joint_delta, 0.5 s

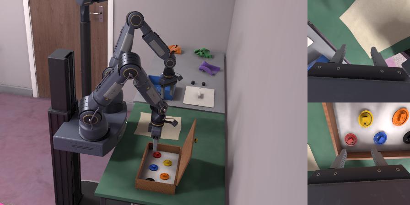R joints -14 36 2 120 -37 36 46, 375 -110 883, 0 0 -100, 5 -100 0, 64. L joints -1 15 -21 117 -20 44 -44, 364 334 944, 0 0 -100, -62 -78 0, 64. Torso joints 534. Base. Camera 558 -1640 1968, -12 87 -48, 98 17 7

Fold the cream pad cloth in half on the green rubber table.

R453555567463472533412500 L566554533533474408304500 B500500500
